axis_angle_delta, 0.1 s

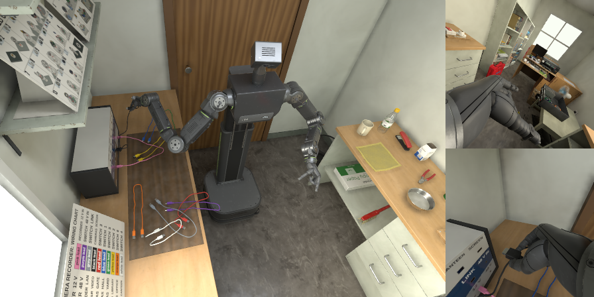R -181 -660 246, 0 -64 -77, -100 -1 0, 8, tips 13 24 105, 13 51 106, 6 38 53, -9 36 47, -18 36 43. L 502 181 200, 56 -74 -37, -76 -64 11, 61, tips 13 11 103, 13 -88 104, 5 -37 62, -8 -34 56, -18 -32 50. Base. Camera 1061 -503 1282, -61 22 -76, 25 97 8

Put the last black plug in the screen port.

right position: -0.3 -0.6 -0.4; rotation: 0.00 -1.00 -0.10 0.1; gripper: 0.0; thumb: 0.1 1.3 -0.3; index: 0.3 -1.3 -0.4; middle: 0.0 0.0 0.1; ring: 0.0 0.0 0.0; little: 0.0 0.0 0.0
left position: -0.2 0.0 0.1; rotation: 0.02 -1.00 -0.05 0.1; gripper: 6.0; thumb: 0.0 0.0 0.0; index: 0.0 -0.1 0.0; middle: 0.0 0.0 0.0; ring: 0.0 0.0 0.0; little: 0.0 0.0 0.0
base: 0.0 0.0 0.0
